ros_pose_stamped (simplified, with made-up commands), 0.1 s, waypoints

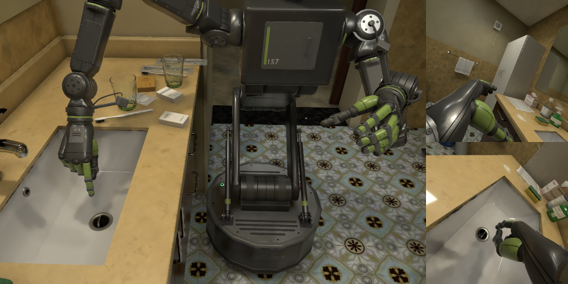R 423 -535 765, -8 -5 -100, 100 5 -8, 0, tips 32 78 95, 32 110 121, 5 40 64, -10 37 59, -22 37 54. L 545 18 1005, 32 -89 -31, -90 -18 -41, 96, tips 15 12 123, 21 -106 124, 4 -106 125, -13 -107 122, -28 -104 102. Camera 1041 -206 1339, -80 -2 -60, -3 100 1
right_pose: {position: {x: 0.4231, y: -0.5352, z: 0.7647}, orientation: {x: -0.687, y: -0.725, z: 0.046, w: 0.010}}
right_gripper: {position: 0.0000}
right_thumb: {thumb_x: 0.0323, thumb_y: 0.0777, thumb_z: 0.0950}
right_index: {index_x: 0.0317, index_y: 0.1097, index_z: 0.1212}
right_middle: {middle_x: 0.0054, middle_y: 0.0405, middle_z: 0.0638}
right_ring: {ring_x: -0.0098, ring_y: 0.0372, ring_z: 0.0589}
right_little: {little_x: -0.0222, little_y: 0.0375, little_z: 0.0543}
left_pose: {position: {x: 0.5445, y: 0.0178, z: 1.0055}, orientation: {x: 0.544, y: -0.599, z: 0.542, w: 0.225}}
left_gripper: {position: 0.0960}
left_thumb: {thumb_x: 0.0150, thumb_y: 0.0120, thumb_z: 0.1231}
left_index: {index_x: 0.0211, index_y: -0.1056, index_z: 0.1242}
left_middle: {middle_x: 0.0039, middle_y: -0.1062, middle_z: 0.1253}
left_ring: {ring_x: -0.0126, ring_y: -0.1069, ring_z: 0.1215}
left_little: {little_x: -0.0282, little_y: -0.1044, little_z: 0.1022}

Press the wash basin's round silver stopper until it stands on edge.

right_pose: {position: {x: 0.4094, y: -0.5251, z: 0.8209}, orientation: {x: -0.727, y: -0.683, z: 0.023, w: -0.061}}
right_thumb: {thumb_x: 0.0330, thumb_y: 0.0785, thumb_z: 0.0948}
right_index: {index_x: 0.0285, index_y: 0.1098, index_z: 0.1212}
right_middle: {middle_x: 0.0054, middle_y: 0.0405, middle_z: 0.0637}
right_ring: {ring_x: -0.0099, ring_y: 0.0372, ring_z: 0.0588}
right_little: {little_x: -0.0220, little_y: 0.0373, little_z: 0.0550}
left_pose: {position: {x: 0.5438, y: 0.0194, z: 1.0058}, orientation: {x: 0.545, y: -0.598, z: 0.543, w: 0.224}}
